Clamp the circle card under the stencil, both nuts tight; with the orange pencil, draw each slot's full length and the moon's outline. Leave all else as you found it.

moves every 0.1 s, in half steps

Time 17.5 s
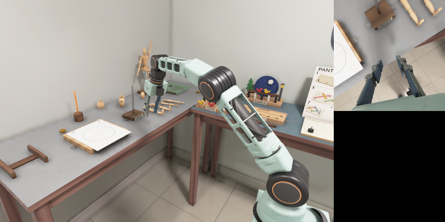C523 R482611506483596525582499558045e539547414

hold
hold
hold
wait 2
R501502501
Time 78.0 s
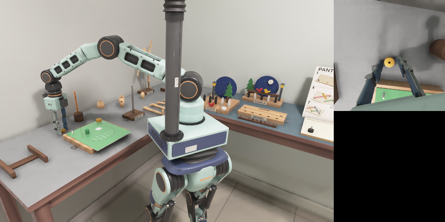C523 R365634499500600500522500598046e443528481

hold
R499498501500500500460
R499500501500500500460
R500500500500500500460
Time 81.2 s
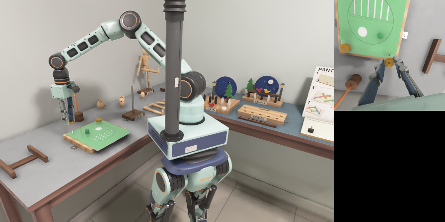C523 R384613485499600500486499401029e463507498

R508506491500454500500
R505518494500468500500
R506526497500480500500
R503518497
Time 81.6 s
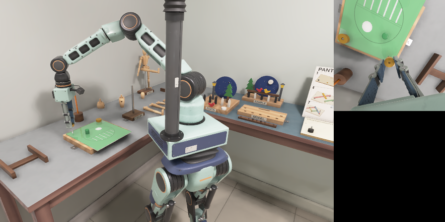C523 R385617483500600499507499400029e463508500

R500506500500498500500
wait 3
R500500500
R500504500
R501508501
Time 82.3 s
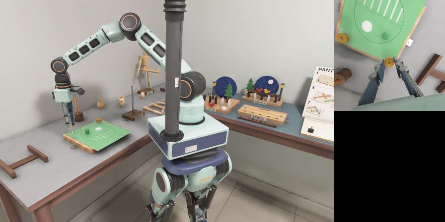C523 R385618484500600499507499400029e462509500

R501512501501500499500
R501512501
R500512500
R500510500
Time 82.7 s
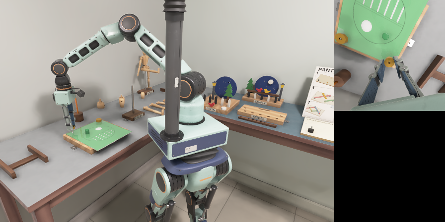C523 R385620484500600500507500400029e461510500

R500510500
R501512499
R501512499
R501510501
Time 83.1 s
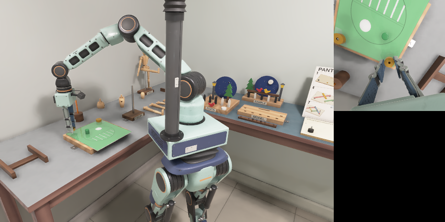C523 R385623484500600500507500400029e461511500

R500512500
R500512500
R500512500
R500500500
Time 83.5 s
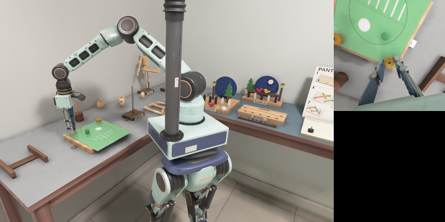C523 R385625484500600500507500400029e460512501

hold
hold
hold
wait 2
R501500499500506500500
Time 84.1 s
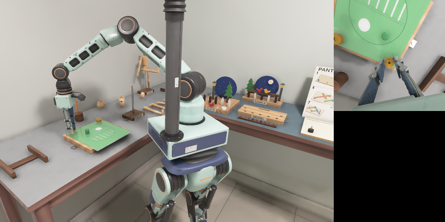C523 R385625484500600500507500400029e460512501

R501500499500544500500
R501500499500584500500
R501500499500604500500
R501500499500606500500
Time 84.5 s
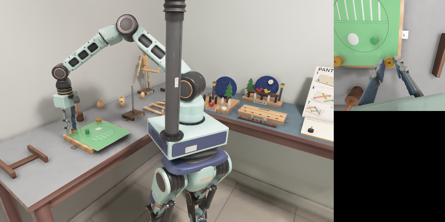C523 R385625484500600500456500410029e460510496

R501500499500606500500
R501500499500606500500
R501498499500606500500
R501498499500606500500
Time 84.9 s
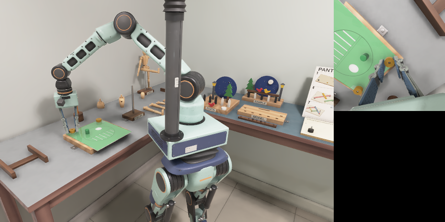C523 R385625484500600500405500469029e459507490

R501498499500606500500
R501498499500608500500
R501498499500608500500
R500498497500606500500e496494461
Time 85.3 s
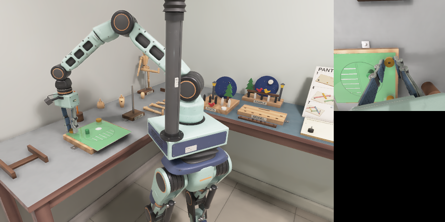C523 R385625484500600500412500547029e458505483

R500498497500606500500
R500498497500608500500
R500498497500608500500
R500498497500608500500
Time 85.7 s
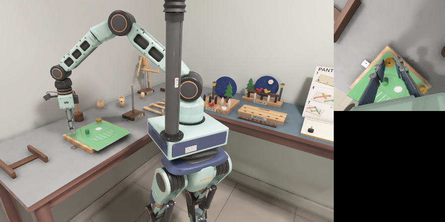C523 R385625484501600500472500596029e457505475

R500498497500606500500
R499498499500608500500
R499498499500606500500
R499498499500608500500
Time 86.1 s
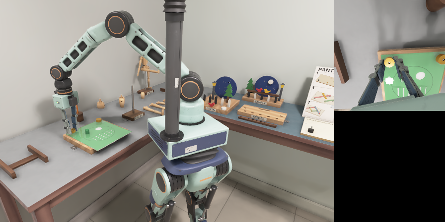C523 R385625484501600500550500587029e456505469

R500498497500606500500e494502459
R500498497500606500500
R500498497500606500500
R499498499500608500500
